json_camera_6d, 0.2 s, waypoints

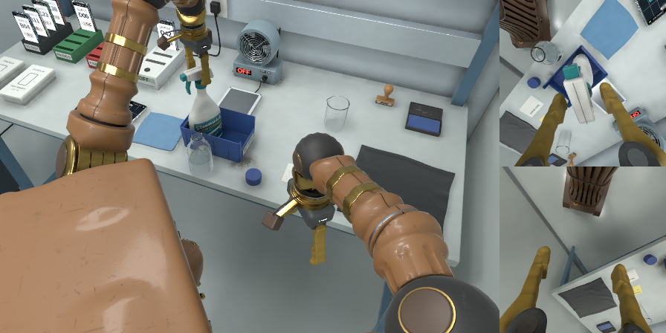R 101 123 729, 0 66 75, -37 -70 61, 100. L -142 -257 1079, 0 67 74, -62 -58 53, 56. Camera 892, 0 -66 -75
{"right": {"position": [0.101, 0.123, 0.729], "rotation": [-0.927, 0.283, -0.245, -0.374, -0.699, 0.610], "gripper": 0.100}, "left": {"position": [-0.142, -0.257, 1.079], "rotation": [-0.786, 0.461, -0.412, -0.618, -0.584, 0.526], "gripper": 0.056}}

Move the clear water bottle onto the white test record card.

{"right": {"position": [0.104, 0.114, 0.786], "rotation": [-1.000, -0.009, 0.030, 0.021, -0.909, 0.417], "gripper": 0.100}, "left": {"position": [-0.143, -0.289, 1.020], "rotation": [-0.692, 0.539, -0.480, -0.722, -0.513, 0.464], "gripper": 0.066}}
